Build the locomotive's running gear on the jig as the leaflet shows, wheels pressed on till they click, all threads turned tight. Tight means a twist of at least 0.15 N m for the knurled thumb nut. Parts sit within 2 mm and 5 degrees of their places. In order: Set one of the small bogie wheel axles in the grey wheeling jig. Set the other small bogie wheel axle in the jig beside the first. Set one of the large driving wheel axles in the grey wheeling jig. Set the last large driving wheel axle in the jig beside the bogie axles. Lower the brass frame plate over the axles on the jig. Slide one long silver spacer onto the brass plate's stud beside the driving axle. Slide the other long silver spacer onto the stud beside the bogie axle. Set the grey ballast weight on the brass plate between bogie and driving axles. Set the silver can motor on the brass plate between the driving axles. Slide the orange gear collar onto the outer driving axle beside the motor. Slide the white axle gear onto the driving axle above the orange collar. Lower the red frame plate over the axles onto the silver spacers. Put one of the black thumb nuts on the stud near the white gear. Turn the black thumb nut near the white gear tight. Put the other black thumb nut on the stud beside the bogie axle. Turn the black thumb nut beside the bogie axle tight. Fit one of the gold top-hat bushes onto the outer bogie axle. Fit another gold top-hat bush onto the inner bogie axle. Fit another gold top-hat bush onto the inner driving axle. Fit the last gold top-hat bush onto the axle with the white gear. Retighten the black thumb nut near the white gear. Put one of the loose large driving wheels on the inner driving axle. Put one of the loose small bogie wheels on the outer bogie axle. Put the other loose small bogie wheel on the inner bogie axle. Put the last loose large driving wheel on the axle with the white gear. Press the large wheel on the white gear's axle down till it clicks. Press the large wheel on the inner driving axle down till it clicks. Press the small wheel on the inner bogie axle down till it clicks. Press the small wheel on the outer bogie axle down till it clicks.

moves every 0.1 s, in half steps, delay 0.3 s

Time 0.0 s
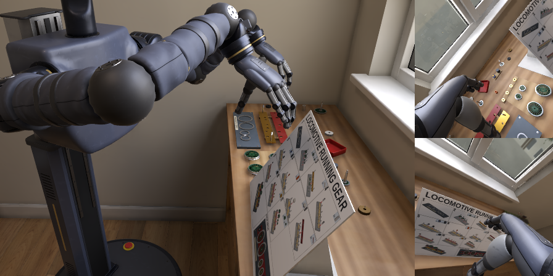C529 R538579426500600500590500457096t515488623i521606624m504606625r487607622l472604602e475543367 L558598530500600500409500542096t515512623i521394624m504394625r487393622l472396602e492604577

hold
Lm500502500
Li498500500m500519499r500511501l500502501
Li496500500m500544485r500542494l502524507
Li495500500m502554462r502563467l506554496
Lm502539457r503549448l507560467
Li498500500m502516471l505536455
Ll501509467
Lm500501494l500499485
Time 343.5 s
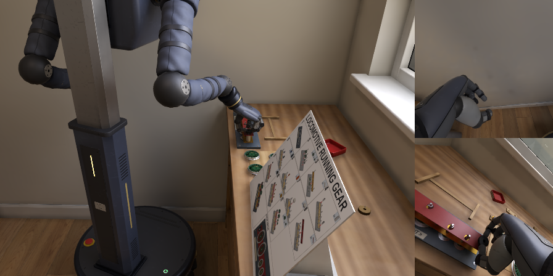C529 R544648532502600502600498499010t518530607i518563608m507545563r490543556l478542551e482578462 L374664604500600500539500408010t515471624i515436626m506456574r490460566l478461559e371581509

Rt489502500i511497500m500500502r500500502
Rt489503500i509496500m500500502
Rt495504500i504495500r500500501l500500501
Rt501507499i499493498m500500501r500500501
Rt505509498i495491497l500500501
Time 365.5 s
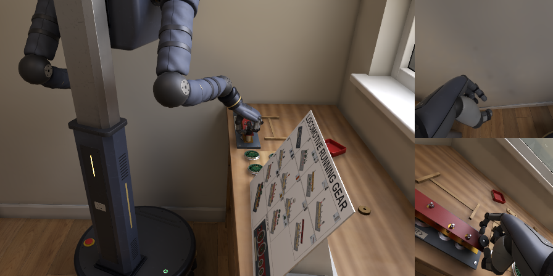C529 R544648532502600502600498499009t505530606i530563608m507545569r490542562l479541556e482578462 L374664604500600500539500408010t515471624i515436626m506456574r490460566l478461559e371581509

R500502500t507505498i495494497
Rt507505497
Rt508505497i494495496
Rt509505497i494494496
Rt509505497i494493496
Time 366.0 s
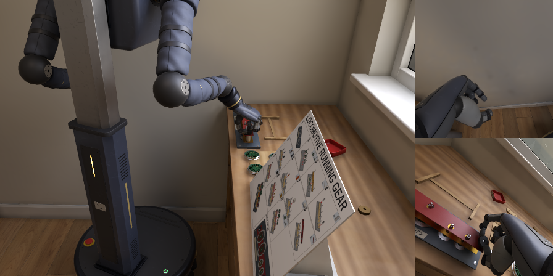C529 R544648532502600502600498499004t507533607i528560609m507545569r490542562l479541556e482578462 L374664604500600500539500408010t515471624i515436626m506456574r490460566l478461559e371581509

Rt509505497i495492496
Rt508506496
hold
Rt503498499i499500499
Rt502497499i499503499
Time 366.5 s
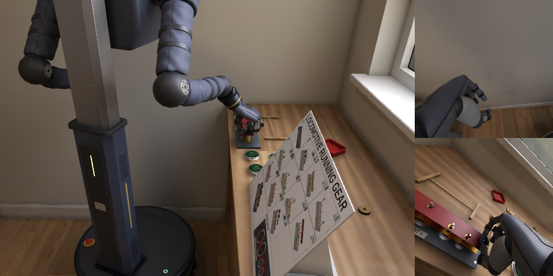C529 R544648532502600502600498499008t515531607i519564609m507545569r490542562l479541556e482578462 L374664604500600500539500408010t515471624i515436626m506456574r490460566l478461559e371581509

hold
Rt496498500i503502500
Rt490500500i509500500
Rt486502500i512497500
Rt489503500i510496500
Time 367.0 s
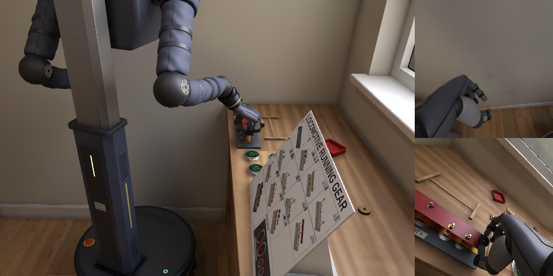C529 R544649532502600502600498499013t519528606i517567608m507545569r490542562l479541556e482578462 L374664604500600500539500408010t515471624i515436626m506456574r490460566l478461559e371581509

Rt496505500i504494499
Rt503508499i498492498
Rt506510498i495490497
Rt506506499i495493498
Rt506505498
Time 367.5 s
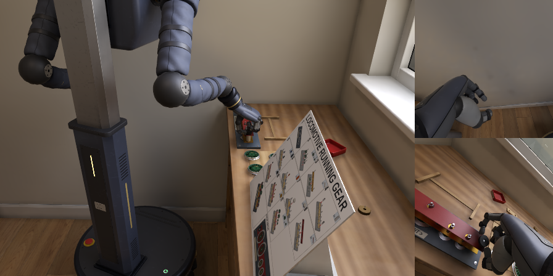C529 R544648532502600502600498499007t505531606i530562608m507545569r490542562l479541556e482578462 L374664604500600500539500408010t515471624i515436626m506456574r490460566l478461559e371581509

Rt507505498i495494497
Rt507505497i494494496
Rt508505497i494494496
Rt509505497i494493496
Rt509505497i495492496
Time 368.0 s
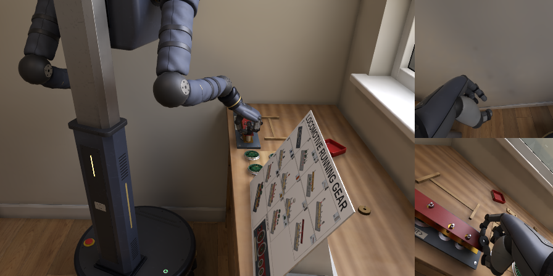C529 R544648532502600502600498499005t508533607i528561609m507545569r490542562l479541556e482578462 L374664604500600500539500408010t515471624i515436626m506456574r490460566l478461559e371581509

Ri496492496
Rt506507496
Rt503499499i499499499
Rt503498499i500502499
Rt502497499i499504499
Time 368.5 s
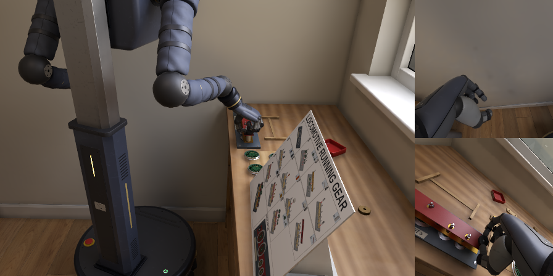C529 R544648532502600502600498499009t516531607i518564609m507545569r490542562l479541556e482578462 L374664604500600500539500408010t515471624i515436626m506456574r490460566l478461559e371581509

Rt498498500i501503500
Rt492499500i506501500
Rt488501500i512497500
Rt487503500i511495500
Rt493504500i506494500
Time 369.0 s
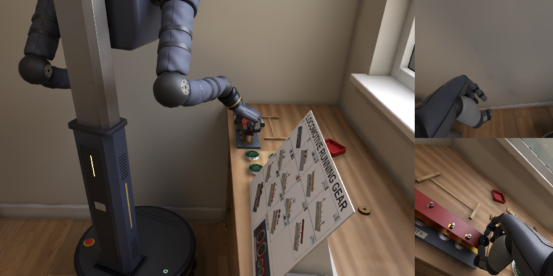C529 R544649532502600502600498499014t518527606i518568608m507545569r490542562l479541556e482578462 L374664604500600500539500408010t515471624i515436626m506456574r490460566l478461559e371581509

Rt500506500i500493499
Rt505509498i496491497
Rt506509498i495491497
Rt506506498i495494497
Rt507505498
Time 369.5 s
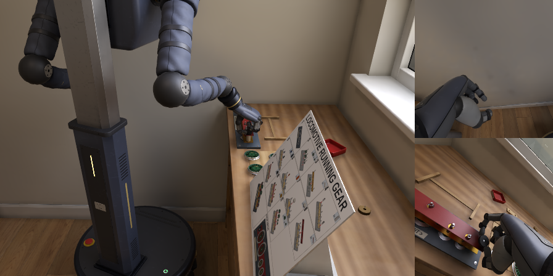C529 R544648532502600502600498499005t506533607i530560608m507545569r490542562l479541556e482578462 L374664604500600500539500408010t515471624i515436626m506456574r490460566l478461559e371581509

Rt508505497i495494496
Rt508505497i494494496
Rt509505497i494494496
Rt509505496i494493496
Rt508505496i496492496
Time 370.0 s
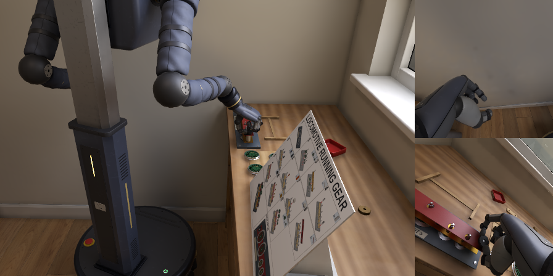C529 R544648532502600501600498499005t509533607i527561609m507545569r490542562l479541556e482578462 L374664604500600500539500408010t515471624i515436626m506456574r490460566l478461559e371581509

Rt507506496i497491496
Ri499491496
Rt502498499i498500499
Rt501497499i499504499
Ri500504499
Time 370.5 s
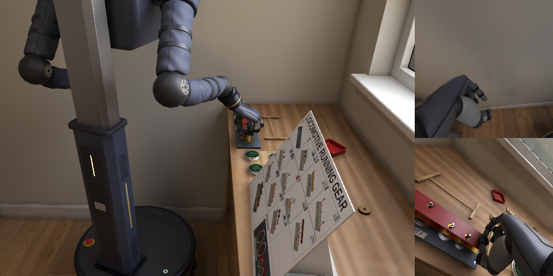C529 R544648532502600502600498499009t518531607i518564609m507545569r490542562l479541556e482578462 L374664604500600500539500408010t515471624i515436626m506456574r490460566l478461559e371581509

Rt495499500i504502500
Rt490500500i510499500
Rt486502500i512496500
Rt490503500i508495500
Rt497505500i502494499
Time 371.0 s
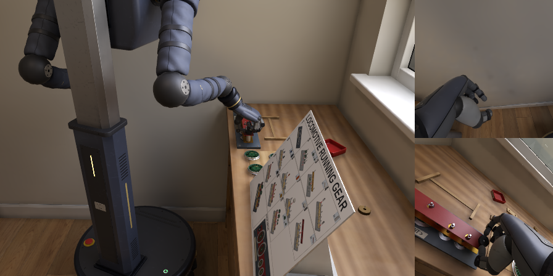C529 R544648532502600502600498499014t516528606i520568608m507545569r490542562l479541556e482578462 L374664604500600500539500408010t515471624i515436626m506456574r490460566l478461559e371581509

Rt503508499i497492498
Rt506510498i495490497
Rt507506499i496493498
Ri496494497
Rt507505498i495494497
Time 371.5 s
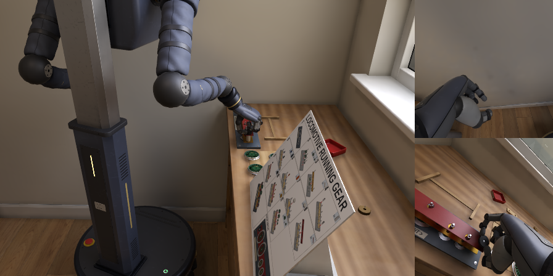C529 R544648532502600502600498499004t506533606i529560608m507545569r490542562l479541556e482578462 L374664604500600500539500408010t515471624i515436626m506456574r490460566l478461559e371581509

Rt507505497i494494496
Rt508505497i494494496
Rt509505496i494494496
Rt509506496
Rt508506496i497492496
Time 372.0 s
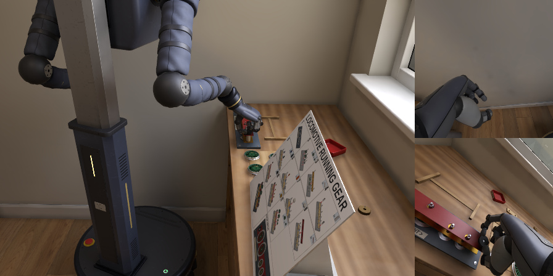C529 R544648532502600502600498499006t509533607i525562609m507545569r490542562l479541556e482578462 L374664604500600500539500408010t515471624i515436626m506456574r490460566l478461559e371581509

hold
Rt503498499i498499499
Rt502497499i499502499
Rt501497499i499504499
Rt497498500i502503500
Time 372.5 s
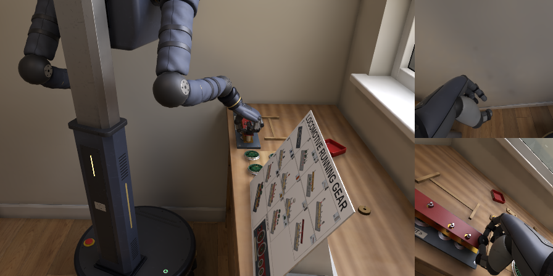C529 R544648532502600502600498499009t518530607i518564609m507545569r490542562l479541556e482578462 L374664604500600500539500408010t515471624i515436626m506456574r490460566l478461559e371581509

Rt492500500i508500500
Rt488502500i512497500
Rt488503500i511495500
Rt494504500i505494499
Rt501507500i499493499
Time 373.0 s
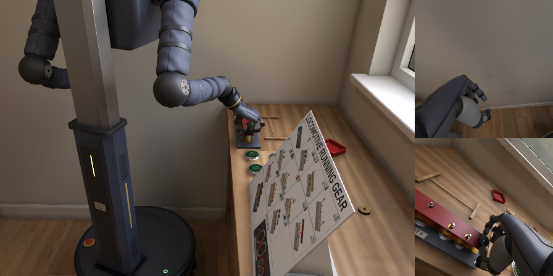C529 R544648532502600502600498499014t513527606i523567608m507545569r490542562l479541556e482578462 L374664604500600500539500408010t515471624i515436626m506456574r490460566l478461559e371581509

Rt505509498i494491497
Rt507507499
hold
Rt507505498i496494497
Rt507505497i495494496
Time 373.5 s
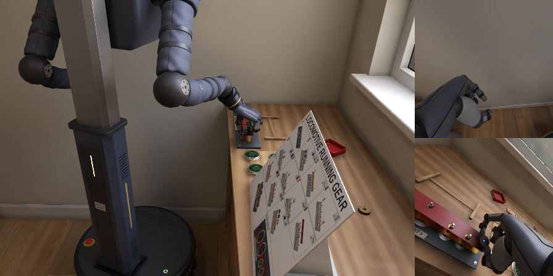C529 R544648532502600502600498499004t506534606i529560608m507545569r490542562l479541556e482578462 L374664604500600500539500408010t515471624i515436626m506456574r490460566l478461559e371581509

Rt508505497i494494496
R500502500t508505496i494494496
Rt509505496i495493496
Rt508506496i496492496
hold
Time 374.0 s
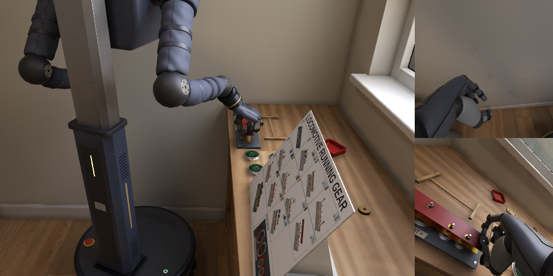C529 R544648532502600502600498499006t511533607i524563609m507545569r490542562l479541556e482578462 L374664604500600500539500408010t515471624i515436626m506456574r490460566l478461559e371581509

Rt504498499i498498499
Rt503498499i499501499
Rt502497500i499503500
Rt499498500i501503500
Rt493499500i505501500
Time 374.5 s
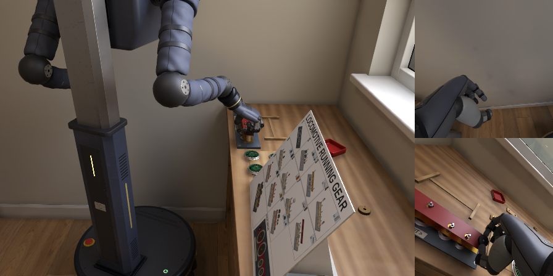C529 R544648532502600502600498499010t519530607i518564609m507545569r490542562l479541556e482578462 L374664604500600500539500408010t515471624i515436626m506456574r490460566l478461559e371581509

Rt488501500i510498500
Rt487502500i512496500
Rt491504500i507495500
Rt498506500i501494499
Rt504508498i496491497
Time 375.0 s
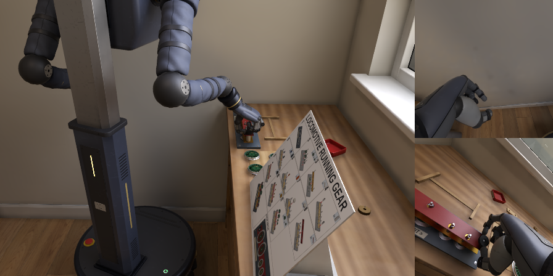C529 R544649532502600502600498499012t510528606i526566609m507545569r490542562l479541556e482578462 L374664604500600500539500408010t515471624i515436626m506456574r490460566l478461559e371581509

Rt507509498i495491497
Rt506506498
Rt506505498i495494497
Rt507505498
Rt508505497i494494496
Rt509505497i494494496
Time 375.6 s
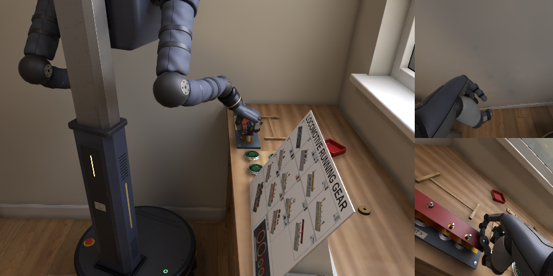C529 R544648532502600502600498499003t507534607i529559609m507545569r490542562l479541556e482578462 L374664604500600500539500408010t515471624i515436626m506456574r490460566l478461559e371581509

Rt510505497i494494496
Rt509505496i495492495
hold
Rt506506496i499491496
Rt503498499i499500499
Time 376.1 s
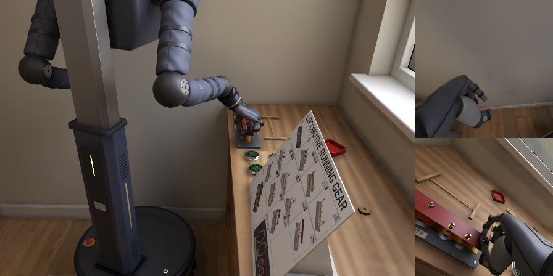C529 R544648532502600502600498499007t513532607i522564610m507545569r490542562l479541556e482578462 L374664604500600500539500408010t515471624i515436626m506456574r490460566l478461559e371581509

Rt502497499i499503499
Rt501497500
Rt496498500i503502500
Rt491500500i509500500
Rt487502500i512497500
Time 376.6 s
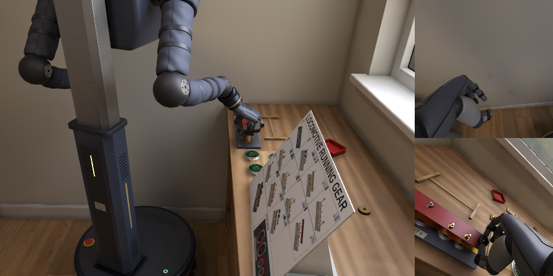C529 R544649532502600502600498499011t519529606i518565608m507545569r490542562l479541556e482578462 L374664604500600500539500408010t515471624i515436626m506456574r490460566l478461559e371581509

Rt488503500i509496500
Rt495505500i503494500
Rt502508499i498492498
Rt506510498i495490497
Rt507506498
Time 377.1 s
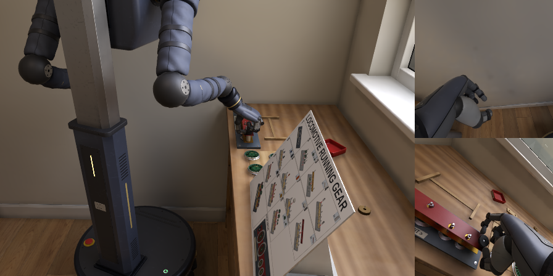C529 R544649532502600502600498499011t506529606i529565608m507545569r490542562l479541556e482578462 L374664604500600500539500408010t515471624i515436626m506456574r490460566l478461559e371581509

hold
Rt507505498i495494497
Rt507505497i494495496
Rt509505497i494494496
Rt509505497i494494496
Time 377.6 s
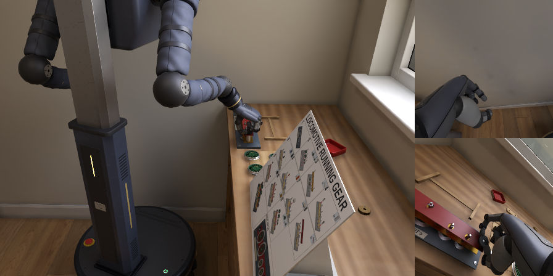C529 R544648532502600502600498499004t507534607i529559609m507545569r490542562l479541556e482578462 L374664604500600500539500408010t515471624i515436626m506456574r490460566l478461559e371581509

Rt509505497i495492496
Rt508505497i496492496
Rt507506496
Rt503498499i498499499
Rt502498499i499502499
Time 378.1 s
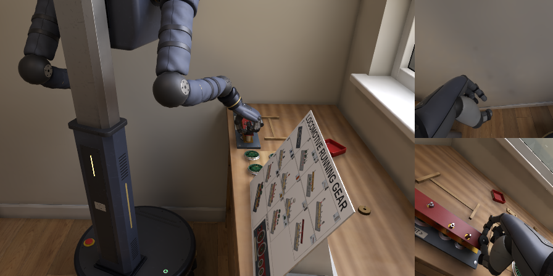C529 R544648532502600502600498499008t514532607i521564609m507545569r490542562l479541556e482578462 L374664604500600500539500408010t515471624i515436626m506456574r490460566l478461559e371581509

Rt501497499i499504499
Rt498498500i501503500
Rt493499500i507501500
Rt488501500i511497500
Rt487503500i511495500
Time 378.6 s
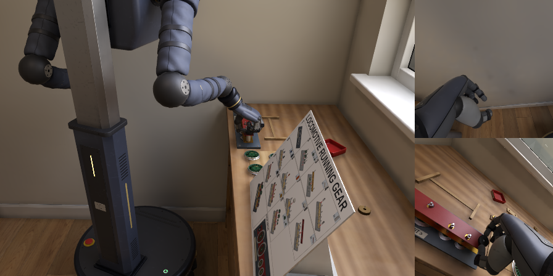C529 R544649532502600502600498499012t519528606i517566608m507545569r490542562l479541556e482578462 L374664604500600500539500408010t515471624i515436626m506456574r490460566l478461559e371581509

Rt493504500i506495500
Rt500507500i500493499
Rt505509498i496491497
Rt506509498i495491497
Rt506506498i495494497
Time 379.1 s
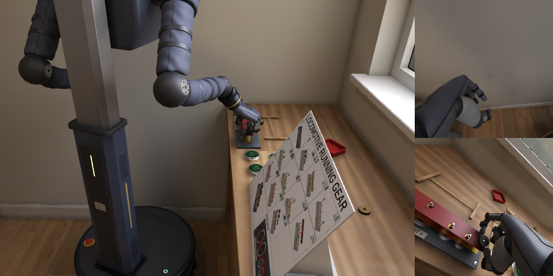C529 R544649532502600502600498499009t505530606i530563609m507545569r490542562l479541556e482578462 L374664604500600500539500408010t515471624i515436626m506456574r490460566l478461559e371581509

Rt506505498
Rt507505498
R500502500t507505497i495494496
Rt508505497i495494496
Rt508505497i495494496
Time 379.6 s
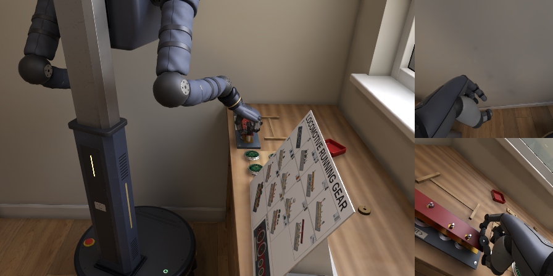C529 R544648532502600502600498499004t507533607i528560609m507545569r490542562l479541556e482578462 L374664604500600500539500408010t515471624i515436626m506456574r490460566l478461559e371581509

Rt507505497i495493496
Rt506505497
hold
Rt501498499i500501499
Rt501496499i501504499
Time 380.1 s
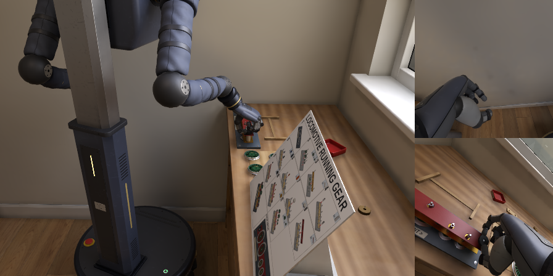C529 R544648532502600502600498499007t513532607i523563609m507545569r490542562l479541556e482578462 L374664604500600500539500408010t515471624i515436626m506456574r490460566l478461559e371581509

Rt499496499
Rt496498500i504501500
Rt492501500i507498500
Rt491503500i509496500
Rt493504500i505496500
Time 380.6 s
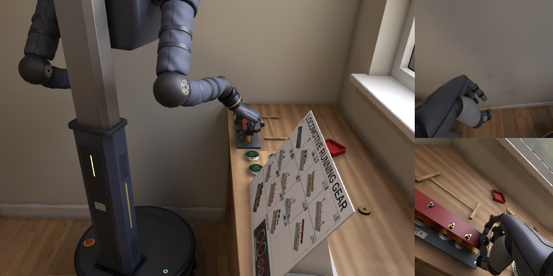C529 R544649532502600502600498499013t515528606i521567608m507545569r490542562l479541556e482578462 L374664604500600500539500408010t515471624i515436626m506456574r490460566l478461559e371581509

Rt499505500i501495499
Rt504507499i497492498
Rt507509498i495491497
Rt506506499i495493498
hold
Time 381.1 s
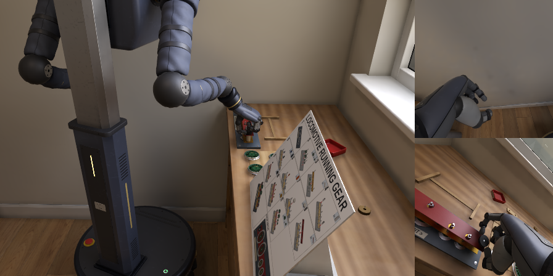C529 R544649532502600502600498499007t504531606i530562608m507545569r490542562l479541556e482578462 L374664604500600500539500408010t515471624i515436626m506456574r490460566l478461559e371581509

hold
hold
Rt505506497
Rt506506497i496494496
hold
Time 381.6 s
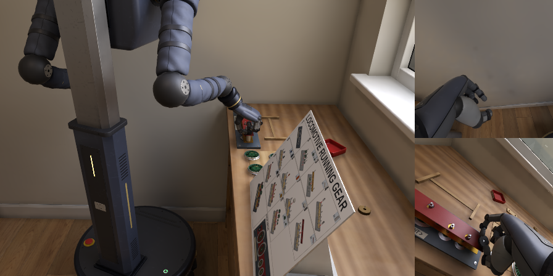C529 R544648532502600502600498499004t507533607i528560609m507545569r490542562l479541556e482578462 L374664604500600500539500408010t515471624i515436626m506456574r490460566l478461559e371581509

hold
Rt505506497
Rt503506497
Rt500501498i499497498
Rt498497499i502502499
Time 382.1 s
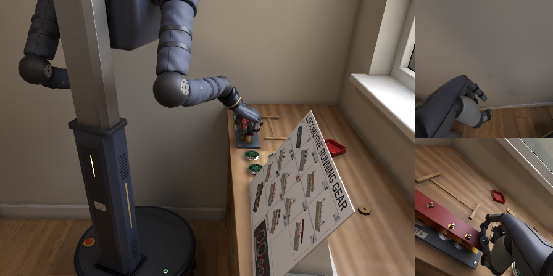C529 R544648532502600502600498499005t509533607i527561609m507545569r490542562l479541556e482578462 L374664604500600500539500408010t515471624i515436626m506456574r490460566l478461559e371581509

Rt498496500i503503500
Rt501496500i500504500
Rt506497500i495504500
Rt509498500i491503500
Rt508499500i491502500
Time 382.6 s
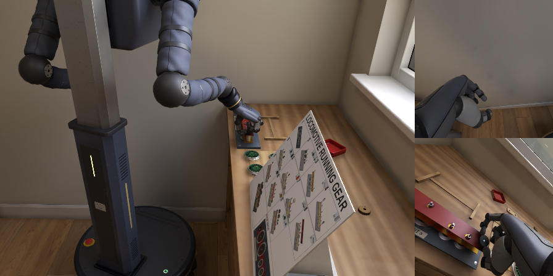C529 R544649532502600502600498499010t507530606i529564608m507545569r490542562l479541556e482578462 L374664604500600500539500408010t515471624i515436626m506456574r490460566l478461559e371581509

Rt499500500i500501500m500500501
Rt501498500i497501500m500499504r500500502l500499502
Rl500498503
Rm500499503r500500502
R502500500498500502500r500499501
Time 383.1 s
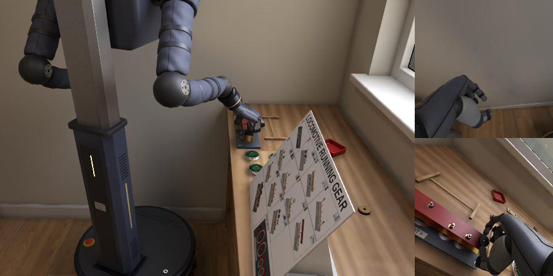C529 R544649532502600502600498499014t514527606i521568608m507545570r490542562l479541556e482578462 L374664604500600500539500408010t515471624i515436626m506456574r490460566l478461559e371581509

R502502500498500504500r500499501l500500501
Rr500499501
hold
hold
Rt501505500i501494500
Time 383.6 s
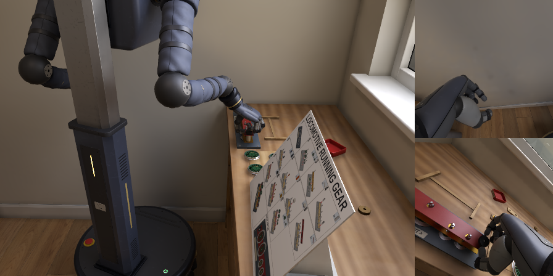C529 R544649532500600501600500499016t517525606i517568608m507544574r490541565l478539559e483579462 L374664604500600500539500408010t515471624i515436626m506456574r490460566l478461559e371581509

hold
Ri501494500
Rt500499500i500498499
Rt500501498i500497497m500500499r500500499l501500499
Rt500504498i501495497m500500497r500500497l501500497
Rt500506498i501495497
Rt500506498i501493498m500500497r500500497l501500497
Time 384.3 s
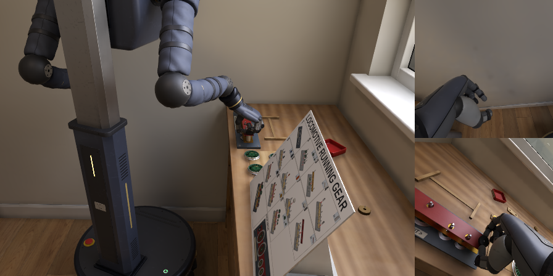C529 R544649532500600501600500499011t517527607i518563608m507544574r490540566l478539560e483579462 L374664604500600500539500408010t515471624i515436626m506456574r490460566l478461559e371581509

Rm500500497r500500497l501501497
Rm500500497
Ri501493497m500500497r500500497l500500498
Rm500500497l500500498
Rm500500497r500501497l500500498
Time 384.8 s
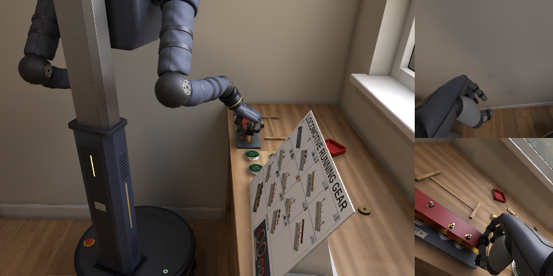C529 R544649532500600501600500499009t517529606i518563608m507544569r490540561l479540555e483579462 L374664604500600500539500408010t515471624i515436626m506456574r490460566l478461559e371581509

hold
Rm500501497l500501499
Rr499501499
hold
hold
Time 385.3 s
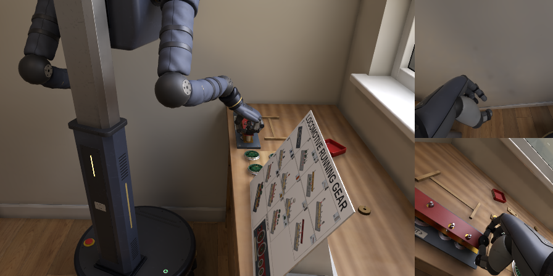C529 R544649532500600501600500499009t517529607i518563608m507544565r491541557l479540552e483579462 L374664604500600500539500408010t515471624i515436626m506456574r490460566l478461559e371581509

Rr500501499l500501499
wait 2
Rt501504499i501497499m500500501r500499501l500499501
Rt500498500i500504500m500500502r500499502l500499502
Rt499497500i501505500m500500503r500499503l501499503
Rt494498500i505503500r500500503
Rt490501500i510499500m500500502l501500502
Rt488503500i511496500m500500502r500500502
Rt492504500i507495500l500500501
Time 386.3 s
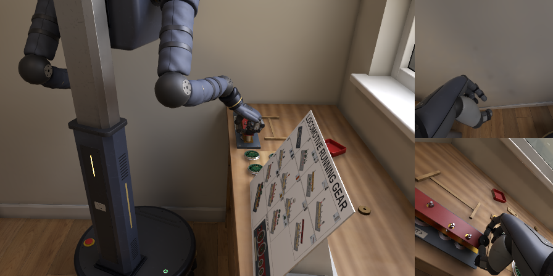C529 R544649532500600501600500499013t517527607i518567608m507545565r490541558l478540553e483579462 L374664604500600500539500408010t515471624i515436626m506456574r490460566l478461559e371581509

Rt498505499i501494499m500500502
Rt504508499i497492498r500500501l500500501
Rt506509498i495491497
Rt506506499
Rt506505498i495494497
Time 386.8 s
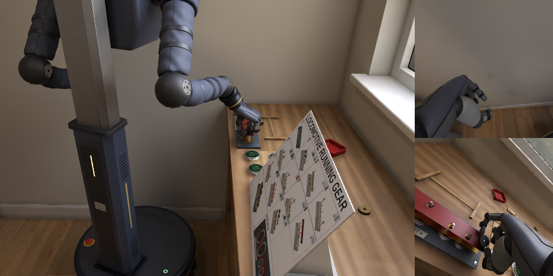C529 R544649532500600501600500499007t504531606i530562608m507545568r490541561l478540555e483579462 L374664604500600500539500408010t515471624i515436626m506456574r490460566l478461559e371581509

Rt507505498
Rt507505497i495495496
Rt508504497i495495496m500500501r500500501l501500501
Rt508504497i495494496
Rt508505497i495493497
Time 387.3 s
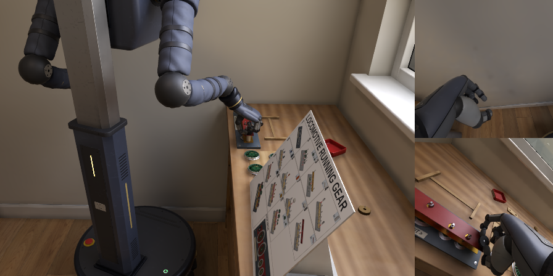C529 R544649532500600501600500499004t508533607i527560609m507545569r490541562l478540556e483579462 L374664604500600500539500408010t515471624i515436626m506456574r490460566l478461559e371581509

Rt507505497
Ri498492497
Rt502498499i498500499
Rt502496499i499503499
Rt501496499i500504499
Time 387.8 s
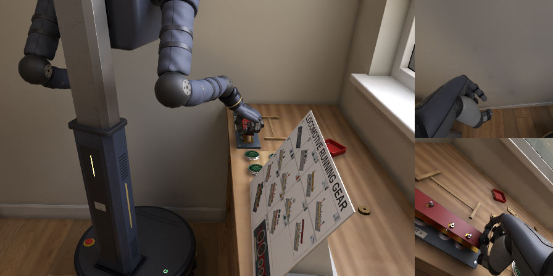C529 R544649532500600501600500499008t515532607i519564609m507545569r490541563l479540557e483579462 L374664604500600500539500408010t515471624i515436626m506456574r490460566l478461559e371581509

Rt497498500i504502500
Rt491500500i508500500
Rt488502500i511497500
Rt489503500i509496500
Rt495505500i504494500
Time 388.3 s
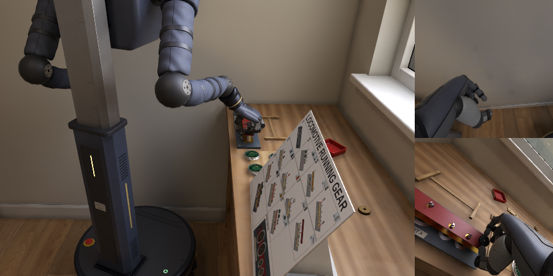C529 R544649532500600501600500499014t517527606i519567608m507545569r490541563l479540557e483579462 L374664604500600500539500408010t515471624i515436626m506456574r490460566l478461559e371581509

Rt502507499i498492498
Rt506509498i495491497
Rt507507499i495493497
hold
Rt507505498i496494497
